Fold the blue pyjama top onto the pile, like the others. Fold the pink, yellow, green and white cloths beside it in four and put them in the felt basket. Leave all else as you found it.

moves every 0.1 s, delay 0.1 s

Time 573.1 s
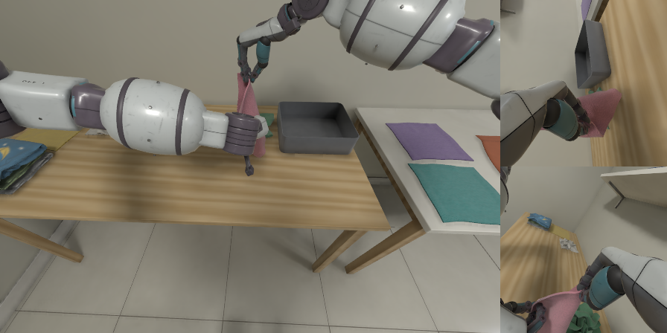C549 R497565402485598509415483549000t518550652i530564655m506559652e617535319 L492608385453564560421500438000t517450653i530435655m504436655e387537321 E500549

hold
R501499500 L498499501499500499500
R503499501 L496498501497501498500
R505499501499501500500 L493497502496502496500
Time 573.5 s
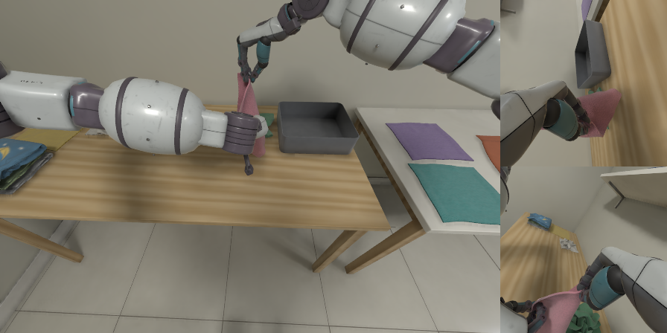C549 R497565402485598509415483549000t518550652i530564655m506559652e617535319 L491607385453565560421500438000t517450653i530435655m504436655e387537321 E500549

R506499500 L492497502495503495500
R506499500500501500500 L491496503494503495500
R506499501500502500500 L490495503494503495500e484491489
R508500501500502500500 L489495503494503495500
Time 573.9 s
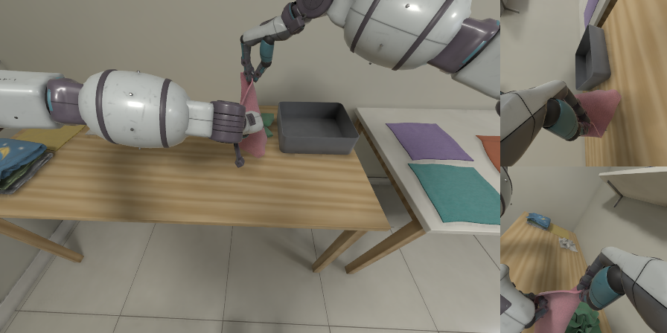C549 R500565403485598509415483550000t518550652i530564655m506559652e619535318 L488606386460572556419501441000t517450653i530435655m504436655e381536317 E500549

R509500501 L489494503494504495500
R509501500500501500500 L489494504494503495500
R508501500500502500500 L489494504494503495500
R508502500 L488494504494503495500
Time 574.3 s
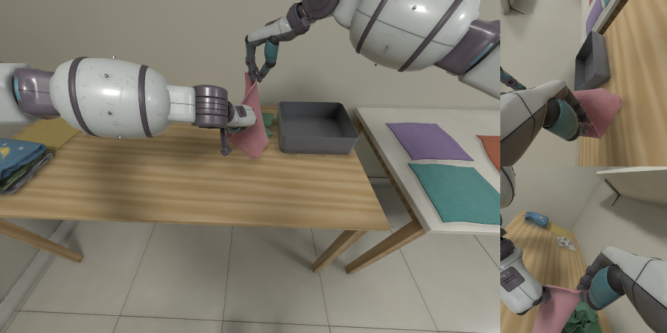C549 R503565403485598509417483552000t518550652i530564655m506559652e621535316 L484604387468579552416501445000t517450653i530435655m504436655e374532312 E500549

R508502500500501500500e505497496 L488493505494503494500
R508502500500502500500 L488493505494503494500
R508502500 L488492505494503495500
R509505499500501500500 L488492505493503495500
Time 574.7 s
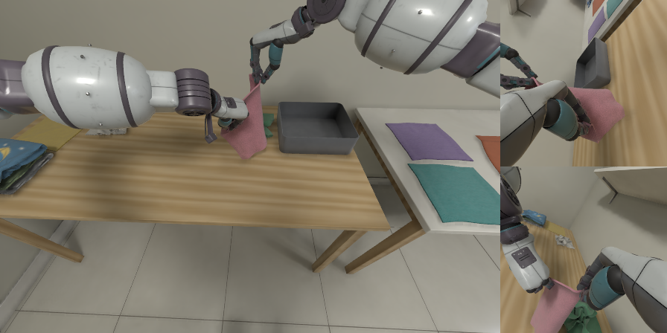C549 R507567403485598510418482554000t518550652i530564655m506559652e623535315 L480601389476586546414503449000t517450653i530435655m504436655e368530307 E500549

R509504498500501500500 L489491506493503495500
R508504498499502500500 L488491506494503495500
R508504499 L489491505494503495500e492489491
R508504499500501499500 L488490506494502495500
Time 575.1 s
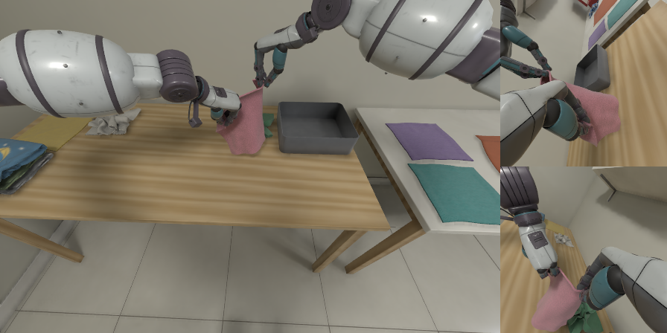C549 R509569402485598509419482556000t518550652i530565655m506559652e626537313 L476597390484591540412505454000t517450653i530435655m504435655e363526303 E500549

R508505499500501499500 L488490507493502494500t508470488
R508506498500502500500 L489491507493502494500
R508506498 L489491507494502494500
R507506498500501499500 L489490507494502494500
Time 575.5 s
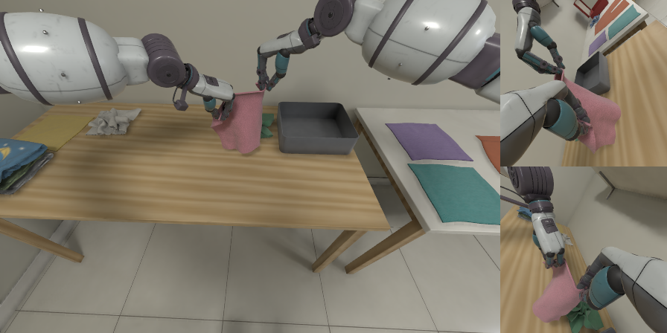C549 R511572401485598510420482558000t519551651i530567656m506560652e628538311 L473592392492594532410507457000t517450653i530434655m504434656e362523301 E500549

R507506499500502499500 L489490508493501494500e497500497
R507507499 L490490508493501494500e498501498
R508507498500501499500 L490490508493501494500e496505497
R507507498500501499500 L490490508493501493500e497507498
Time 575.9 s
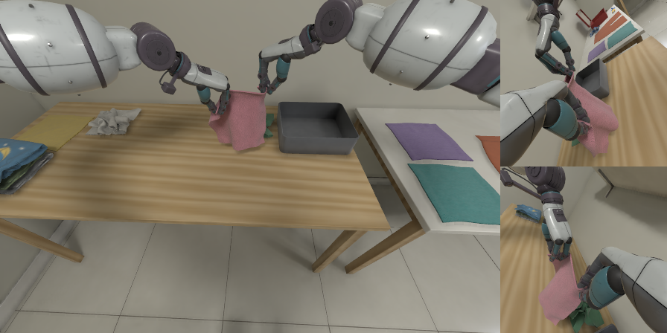C549 R513575401485598511422482559000t519552651i530568656m506560652e629539310 L471588395500597524408509462000t516450653i529434655m504432656e361523300 E500549

R506509498499502499500 L490492507493501493500e497510499
R505505500 L491489509494500494500
R505507499500501499500 L491492508494500494500
R505505499500501499500m500494497e503497497 L492489508494500493500
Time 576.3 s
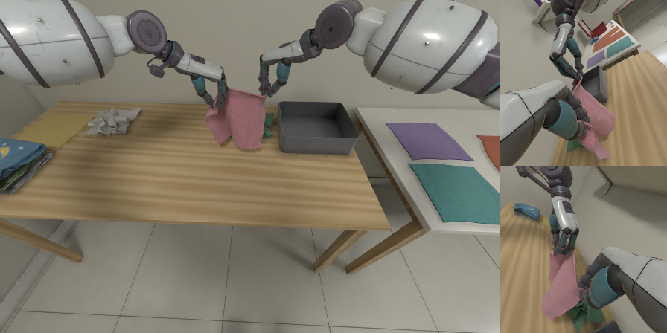C549 R513576400485598511423482561000t520552651i530570657m506560652e630540309 L470583396508599515407512465000t516449653i529434655m504431657e362525301 E500549

R506507498t505522491 L492491507494500494500
R506506499500501498500 L492492507495500495500
R506507499i499472489 L493494506496499495500
hold
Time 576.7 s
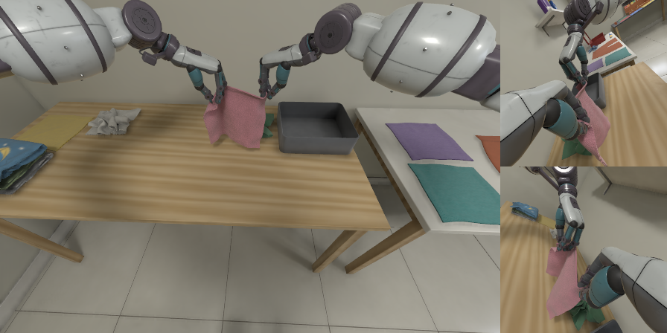C549 R513578400485598511424481562000t520553651i530571657m506560652e631540308 L469580398514599507406516468000t516449653i529434655m504431658e363528303 E500549

Rm501493497
Rt505522490
hold
hold
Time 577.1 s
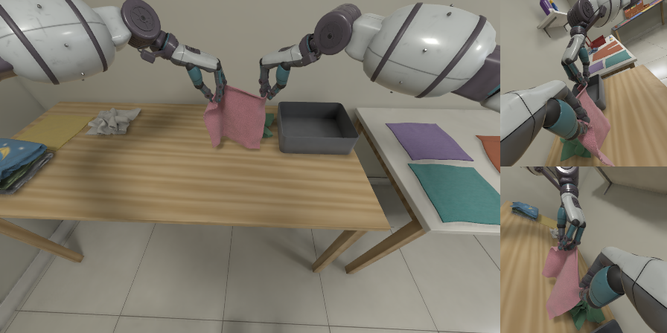C549 R513578399485598511424481562000t519553651i526572657m506560653e631540308 L469580399516599506407517468000t516448653i529434655m504430658e364529303 E500549

hold
hold
hold
hold
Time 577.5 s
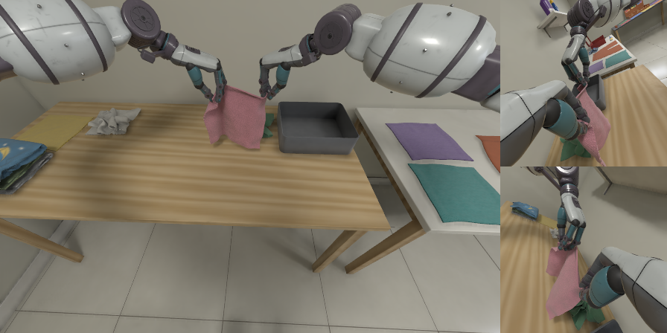C549 R513579399485598511424481562000t519553651i526572657m506560653e631540308 L469580399516599506407517468000t516448653i529434655m504430658e364529303 E500549

hold
hold
hold
hold
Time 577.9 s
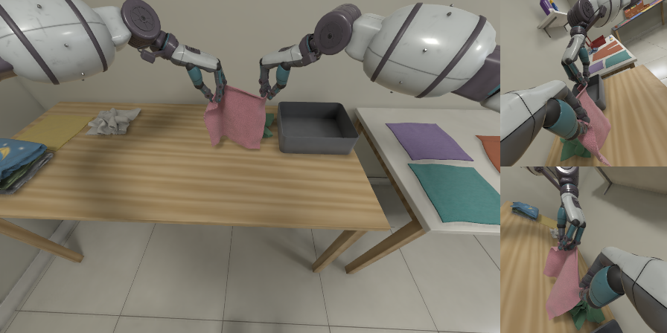C549 R513579399485598511424481562000t519553651i526572657m506560653e631540308 L469580399516599506407517468000t516448653i529434655m504430658e364529303 E500549

hold
hold
hold
hold
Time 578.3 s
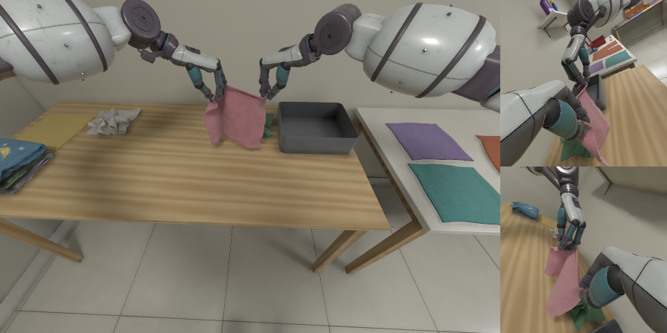C549 R513579399485598511424481562000t519553651i526572657m506560653e631540308 L469580399516599506407517468000t516448653i529434655m504430658e364529303 E500549

hold
hold
hold
hold
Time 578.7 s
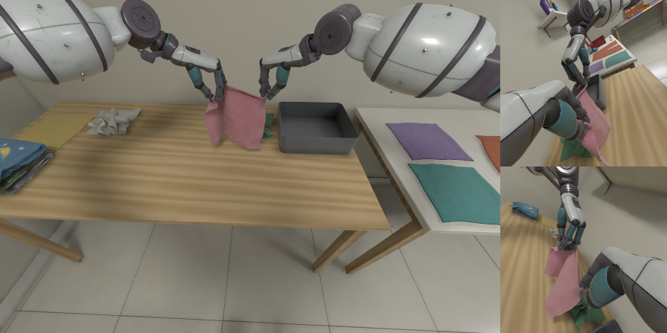C549 R513579399485598511424481562000t519553651i526572657m506560653e631540308 L469580399516599506407517468000t516448653i529434655m504430658e364529303 E500549

hold
hold
hold
R503503500499502499500 L495499503500499499500
R500503500499504499500 L497499503500500499500
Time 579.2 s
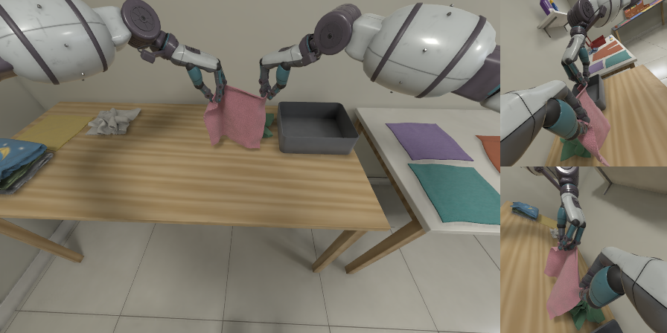C549 R513579399485598511424481562000t519553651i526572657m506560653e631540308 L469580399516599506407517468000t516448653i529434655m504430658e364529303 E500549

R499503501500504498500 L499499503500500499500
R498502501500504498500 L501499503500500499500
L500499502500500499500
R500501500
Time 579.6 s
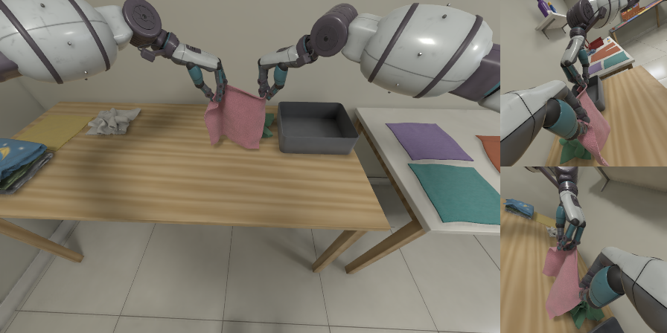C549 R512579400486598512427482566000t519552651i526571657m506559652e630539309 L470579399516599505406517471000t515449653i529434655m504431657e365530305 E500549

hold
hold
hold
hold
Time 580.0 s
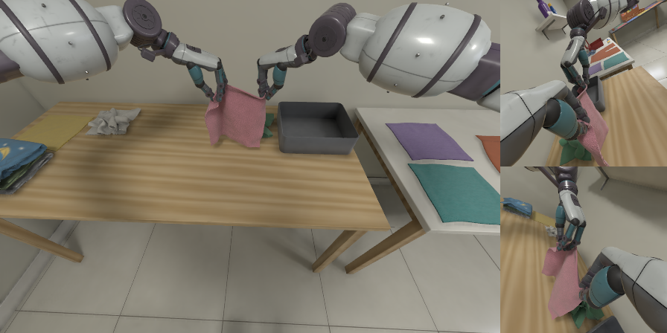C549 R511579400487598512428482567000t519552651i526571657m506559652e630539309 L470579399517598505406518471000t515449653i529434655m504432657e365530305 E500549

hold
hold
hold
hold
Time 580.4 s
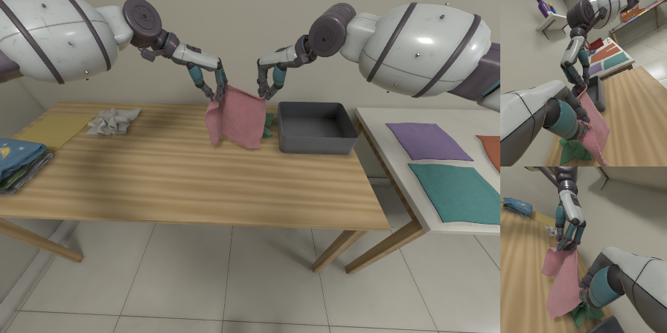C549 R511579400487598512428482567000t519552651i526571657m506559652e630539309 L470579399517598505406518471000t515449653i529434655m504432657e365530305 E500549

hold
hold
hold
hold
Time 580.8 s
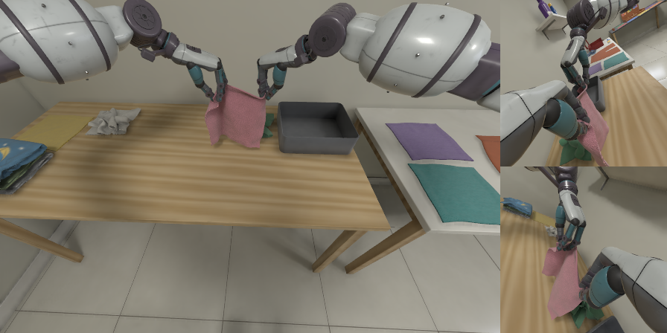C549 R511579400487598512428482567000t519552651i526571657m506559652e630539309 L470579399517598505406518471000t515449653i529434655m504432657e365530305 E500549

hold
hold
hold
hold
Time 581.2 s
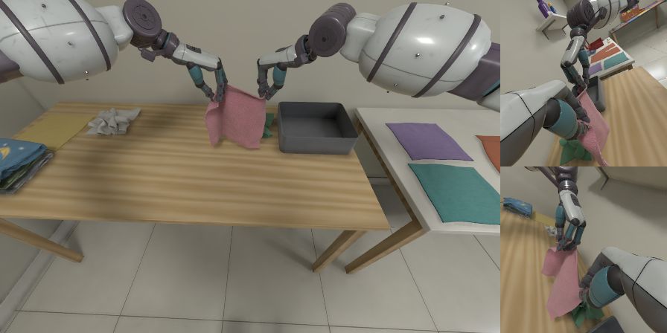C549 R511579400487598512428482567000t519552651i526571657m506559652e630539309 L470579399517598505406518471000t515449653i529434655m504432657e365530305 E500549

hold
R500501501 L498500502500501500500
R499501502499501500500 L496500503500502500500
R497502504499503500500 L495500505500504500500
R495502506500503499500 L493500507500506500500
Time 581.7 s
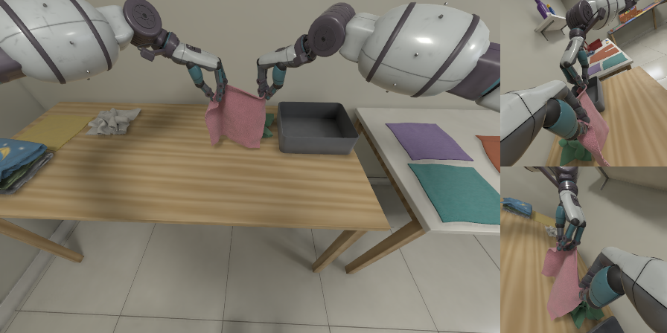C549 R511579400487598512428482567000t519552651i526571657m506559652e629539310 L470579400517598505405518473000t515449653i529434655m504432657e365531305 E500549

R495501507500503499500 L493500507500506500500
R495500507500504500500 L493501507500506500500
R495501506500504500500 L494501507500507500500
R494501506500503499500 L495500507500507500500
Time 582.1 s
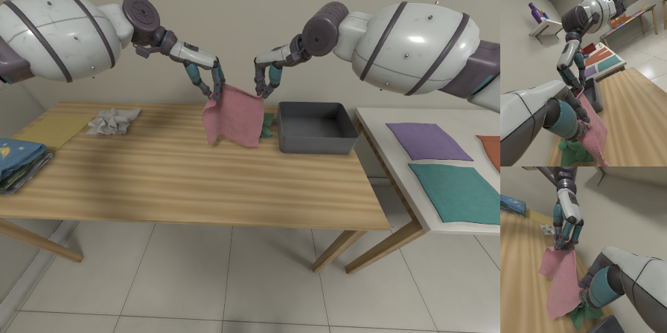C549 R509579403487598512432483571000t519552651i526571657m506559652e627539312 L467580403517598503403518482000t516449653i529434655m504432657e368533308 E500549

R494501506500503499500 L494500506500506500500e508500507
R495501506500503500500 L494501506500506500500
R495501506500503500500i503472489 L495500506500507500500
R495501506500504500500 L495501506500507500500
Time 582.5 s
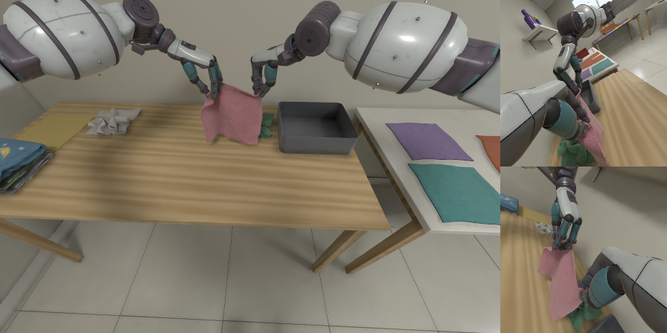C549 R506580406488599512435483574000t519552651i526571657m506559652e624539314 L465579405518598502402518492000t516449653i529434655m504432657e371534311 E500549

R495500506501504500500 L495500507500506500500
R495500505501503500500e496496503 L495501507500506501500
R495500505500503500500 L495501506500507501500
R495500505500503500500 L495500506500507500500
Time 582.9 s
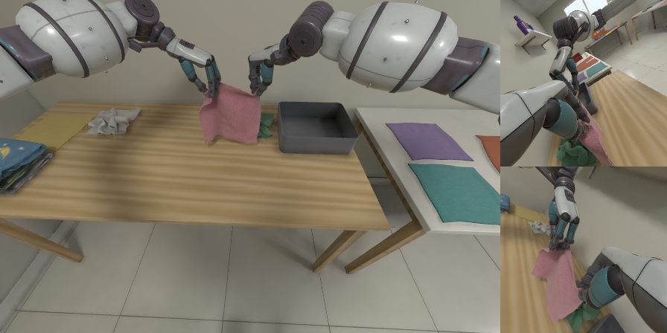C549 R504580408489598514439482577000t520552652i528570657m506558652e621538316 L463580408518598500402518502000t516449653i529434655m503433657e376536314 E500549

R495500506500503500500 L495500506500507500500
R496501506500503499500 L495501506500507501500
R496501506500504500500 L495501506500507501500
R495500505501504500500 L495501506499506501500
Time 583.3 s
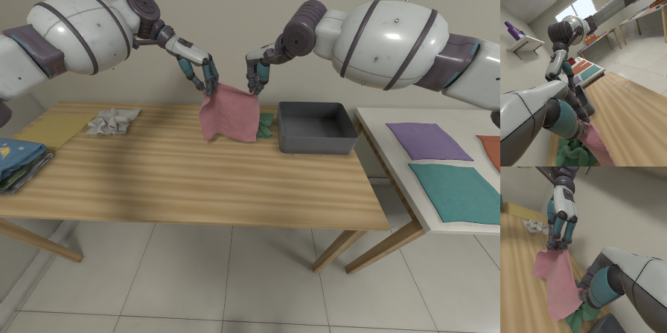C549 R502580411490599513442483580000t520552652i528570657m506558652e618537318 L460580410518598498402518513000t516449653i529434655m503433657e381537318 E500549

R495501505501504500500 L495501506499506500500
R495501506500504500500 L495501506500507500500e516497510
R496502506500504500500 L495502507500507501500
R496501506501503500500 L496501506500507501500
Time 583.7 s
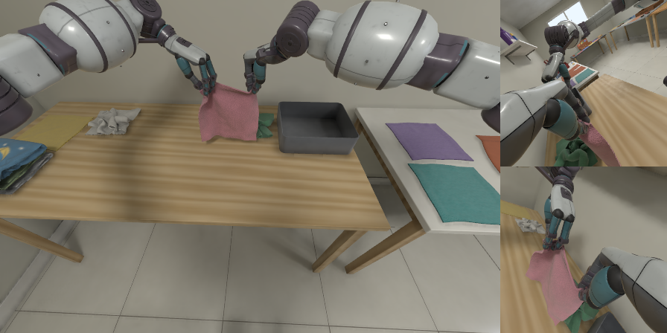C549 R500580413490599514448483583000t520552652i528570657m506558652e615538320 L458580413518598496404518522000t516449653i529434655m503433657e387537321 E500549

R496501505500503500500 L496502506500507500500
R496501505500504500500 L495501506500507500500
R496501505500504500500 L495501506500507501500
R496502505500504499500 L495501506500506501500
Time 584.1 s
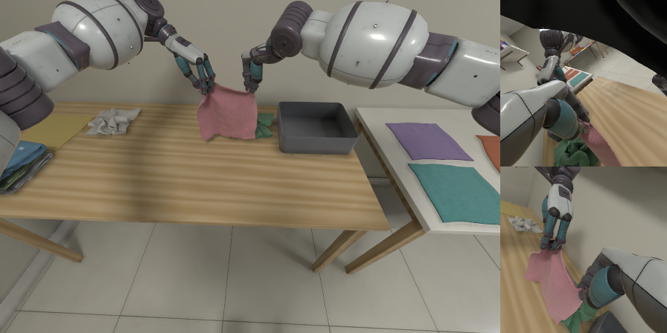C549 R499581416491598515452483586000t520552651i528570657m506558652e613538322 L456581415517598494407518532000t516449653i529434655m503433657e395537325 E500549

R496501505501504499500 L496501506500507501500
R497501505501504500500 L495502505500507501500
R497502505500504500500 L496502505500507500500
R497501505500503500500 L496502505500507500500
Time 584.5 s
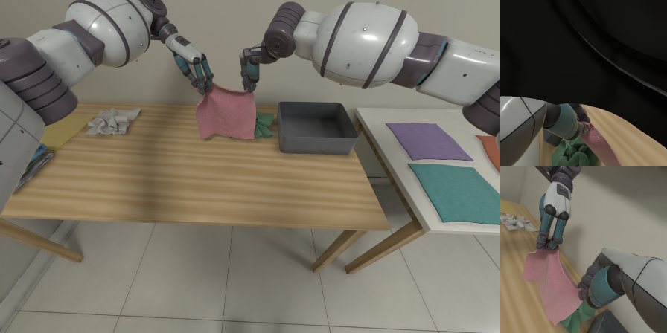C549 R497581418493598516457482588000t520552651i528570657m506558652e610538323 L454581418516598493411518541000t516449653i529434655m504433657e404537329 E500549

R497501504500503500500 L497502504500505501500
R499501503 L497501503500504501500
R499500501
hold
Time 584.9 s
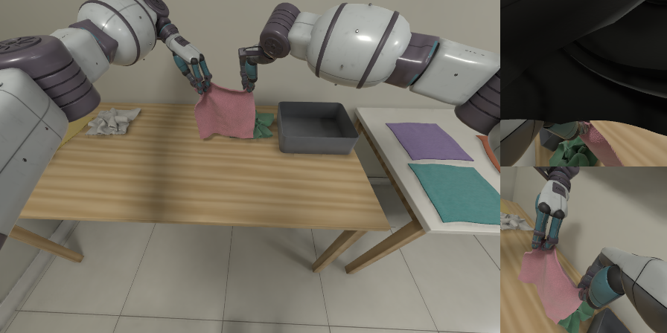C549 R496582420493599516461483590000t520552651i528570657m506558652e608538324 L452582419516598491414518548000t516449653i529434655m504433657e413536332 E500549

L500500500500500501500
hold
hold
hold
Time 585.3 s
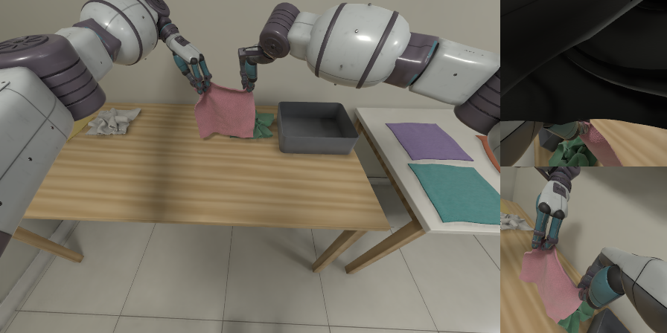C549 R496582420493598516461483590000t520552651i528570657m506558652e607538324 L452582420515598491414518549000t516449653i529434655m504433657e414536333 E500549

hold
hold
hold
hold
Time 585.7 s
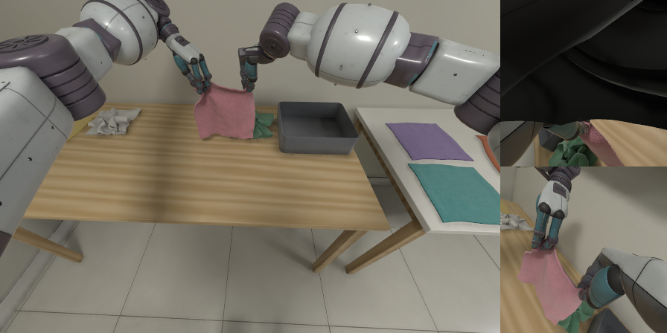C549 R496582420493598516461483590000t520552651i528570657m506558652e607538324 L452582420515598491414518548000t516449653i529434655m504433657e414536333 E500549

hold
hold
hold
hold
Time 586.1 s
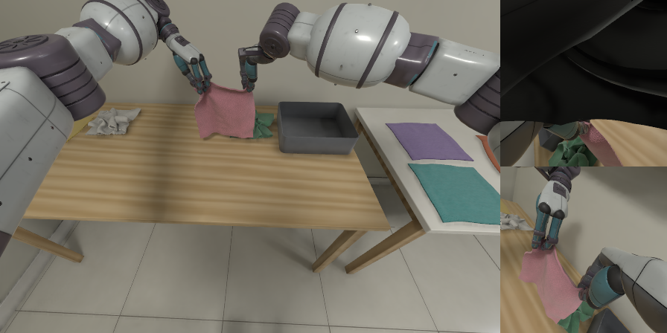C549 R496582420493598516461483590000t520552651i528570657m506558652e607538324 L452582420515598491414518548000t516449653i529434655m504433657e414536333 E500549

hold
hold
hold
hold
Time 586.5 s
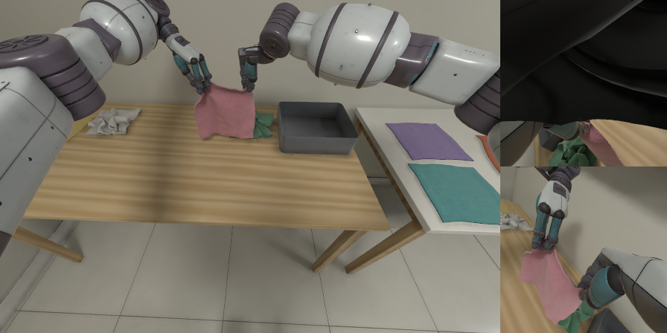C549 R496582420493598516461483590000t520552651i528570657m506558652e607538324 L452582420515598491414518548000t516449653i529434655m504433657e414536333 E500549

hold
hold
hold
hold
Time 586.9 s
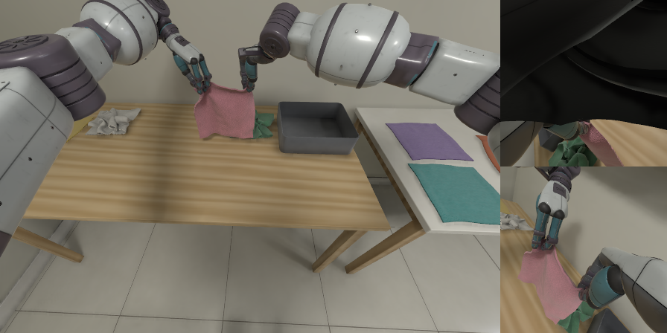C549 R496582420493598516461483590000t520552651i528570657m506558652e607538324 L452582420515598491414518548000t516449653i529434655m504433657e414536333 E500549

hold
hold
hold
hold
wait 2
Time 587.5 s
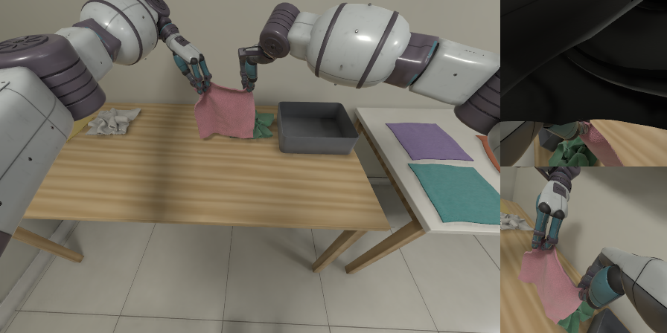C549 R496582420493598516461483590000t520552651i528570657m506558652e607538324 L452582420515598491414518548000t516449653i529434655m504433657e414536333 E500549

hold
hold
hold
hold
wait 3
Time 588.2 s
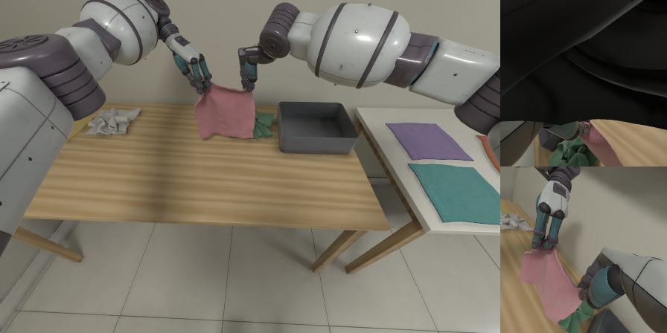C549 R496582420493598516461483590000t520552651i528570657m506558652e607538324 L452582420515598491414518548000t516449653i529434655m504433657e414536333 E500549

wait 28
R500505498501500500500e502499499 L500504498502500500500
R500510495503500500500 L500509495503500500500
R500514491505500500500 L499514491505500500500
R500517488506501500500 L499517488506500500500e459506485
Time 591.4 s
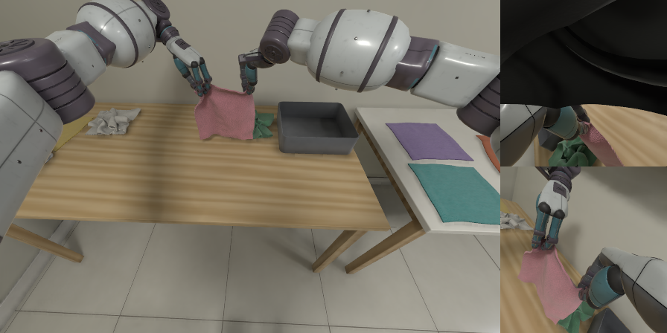C549 R496585418493598519461480590000t520552651i528570657m506558652e608538324 L452585418515599494414516549000t516449653i529434655m504433657e409537331 E500549

R501518485506501500500 L499517485507500499500e457505483
R500518483506501500500 L499515484507500499500
R500516483506501500500 L499514482506500499500
R500517482506501500500 L499515481506500499500
